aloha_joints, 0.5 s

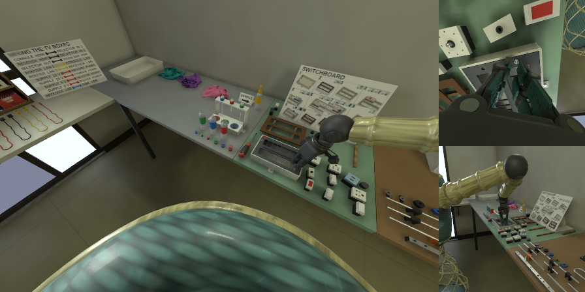R joints 126 52 45 132 -87 -58 27, 565 -196 58, 9 9 -99, -70 71 0, 14. Torso joints 579. Base. Camera 123 23 602, 60 20 -77, 31 -95 0
[2.206, 0.903, 0.781, 2.304, -1.510, -1.013, 0.471, 0.12, 0.579, 0.000, 0.000, 0.000]

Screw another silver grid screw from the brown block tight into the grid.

[2.234, 0.945, 0.779, 2.279, -1.469, -1.056, 0.403, 0.21, 0.578, 0.000, 0.000, 0.000]
